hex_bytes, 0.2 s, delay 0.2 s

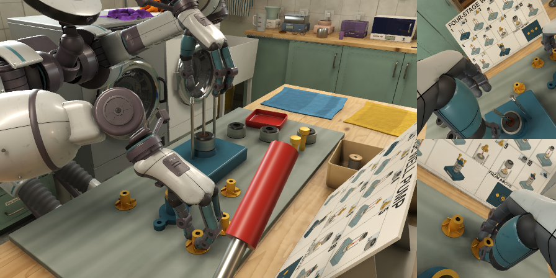R -19 428 490, 9 100 -2, 82 -9 -57, 8, tips 21 46 152, 34 73 154, 9 75 154. L -7 236 788, -1 100 0, -82 -1 58, 62, tips 21 -17 153, 33 -99 155, 9 -99 155. Camera 1374, 1 44 90, 100 -1 0

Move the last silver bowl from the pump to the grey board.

802801800800800800FFF8008008008008008008008008008007FD99D8008008007AB800800800800800800800800800
